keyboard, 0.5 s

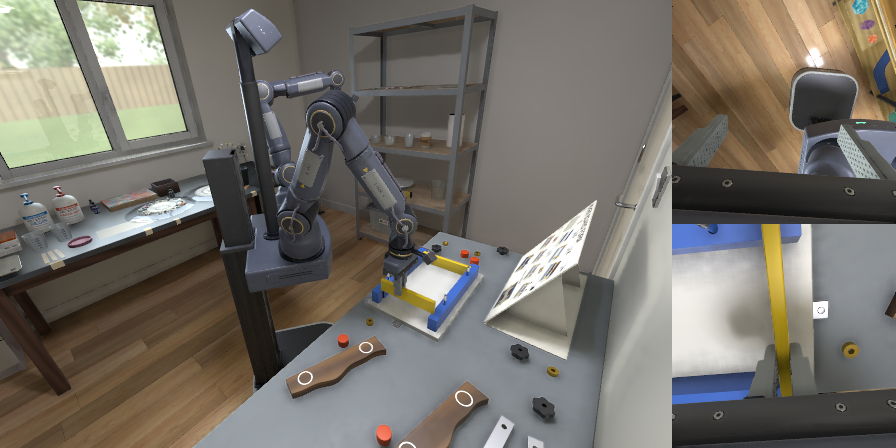R 150 569 700, 0 100 0, -67 0 -75, 11. L -4 239 1403, 0 100 0, 21 0 -98, 110. Base. Camera 653, -3 44 90, 100 6 0

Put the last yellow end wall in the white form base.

R> f9 x11
